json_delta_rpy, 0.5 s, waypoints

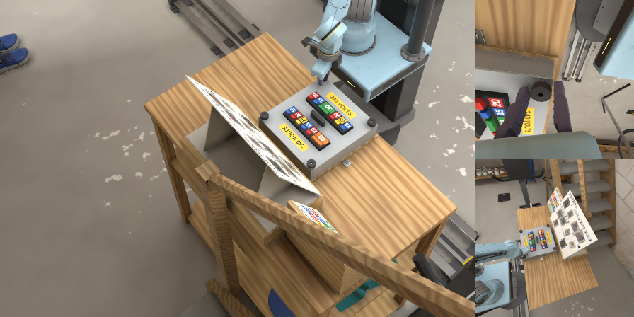R 337 157 85, 1 0 -100, -93 -38 -1, 36. Base. Camera 1253 1090 1613, -27 -47 -84, -81 59 -6

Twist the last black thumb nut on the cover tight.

{"arm": {"position": {"x": 12.5, "y": -6.6, "z": 0.0}, "rotation": {"roll": 0.0, "pitch": 0.0, "yaw": 49.7}, "grip": 0.49}}
